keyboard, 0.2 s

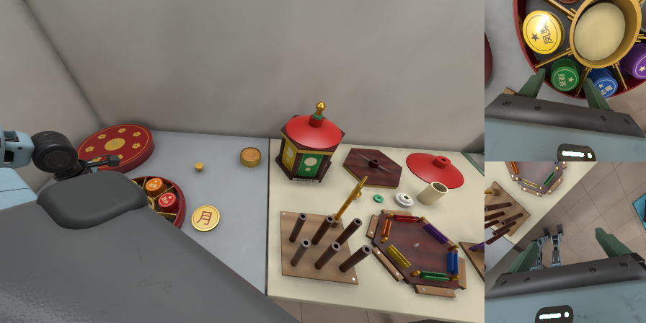R 402 258 -5, 0 100 1, 83 1 -56, 110. L -401 490 301, 0 100 0, 36 0 -93, 74. Base. Head 34 46. Camera 540, 0 72 69, 100 0 0

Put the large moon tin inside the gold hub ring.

L> d10 r17 w5 z26
